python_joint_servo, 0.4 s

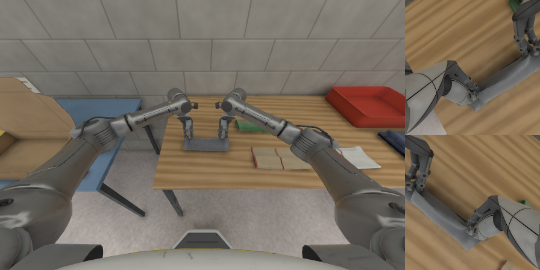R joints 54 33 -52 87 69 -92 53, 627 -110 64, -64 9 -76, 77 11 -63, 0, tips 17 43 134, 26 59 136, 7 58 135, -11 52 131. L joints 60 32 -60 86 73 -86 57, 627 73 63, -64 -8 -76, -77 12 63, 0, tips 17 -42 134, 27 -54 136, 5 -57 136, -11 -47 129. Torso joints 747. Base. Head 0 49. Camera 136 0 643, 66 0 -75, 0 -100 0
right.servo_j([0.948, 0.576, -0.905, 1.522, 1.207, -1.597, 0.933])
right.gripper.move(0.000)
right.move_thumb(0.017, 0.043, 0.134)
right.move_index(0.026, 0.059, 0.136)
right.move_middle(0.007, 0.058, 0.135)
right.move_ring(-0.011, 0.052, 0.131)
left.servo_j([1.046, 0.561, -1.054, 1.497, 1.279, -1.498, 1.002])
left.gripper.move(0.000)
left.move_thumb(0.017, -0.042, 0.134)
left.move_index(0.027, -0.054, 0.136)
left.move_middle(0.005, -0.057, 0.136)
left.move_ring(-0.011, -0.047, 0.129)
torso.move(0.747)
base.move(0.000, 0.000, 0.000)
head.move(0.001, 0.848)

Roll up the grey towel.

right.servo_j([0.888, 0.671, -0.912, 1.787, 1.041, -1.535, 1.085])
right.move_thumb(0.021, 0.077, 0.117)
right.move_index(0.020, 0.036, 0.126)
right.move_middle(0.006, 0.049, 0.130)
left.servo_j([0.992, 0.659, -1.055, 1.767, 1.088, -1.446, 1.172])
left.move_thumb(0.022, -0.077, 0.117)
left.move_index(0.019, -0.032, 0.125)
left.move_middle(0.006, -0.045, 0.130)
left.move_ring(-0.011, -0.046, 0.129)
